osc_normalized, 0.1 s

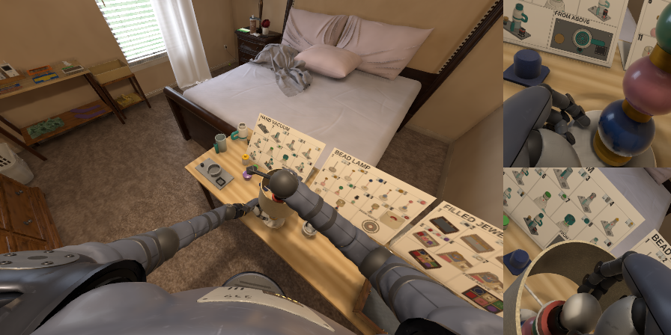R 467 -45 296, 0 1 -100, 95 -30 0, 38, tips 15 20 124, 24 73 126, 6 73 125, -10 43 56, -22 41 51. L 473 -12 39, -14 -77 -63, -98 18 0, 33, tips 18 -14 125, 17 -80 125, 6 -43 73, -9 -41 65, -22 -39 58. Base. Camera 123 13 857, 60 10 -79, 16 -99 0

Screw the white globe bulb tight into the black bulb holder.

[0.000, 0.000, 0.000, 0.000, -0.001, -0.009, 0.49, -0.004, -0.032, 0.003, 0.003, 0.016, 0.003, 0.000, 0.016, 0.003, 0.000, 0.000, 0.000, 0.000, 0.000, 0.000, 0.000, 0.000, 0.000, 0.000, 0.000, 0.000, 0.21, 0.000, 0.000, 0.000, 0.000, 0.000, 0.000, 0.000, 0.000, 0.000, 0.000, 0.000, 0.000, 0.000, 0.000, 0.000, 0.000, 0.000, 0.000]
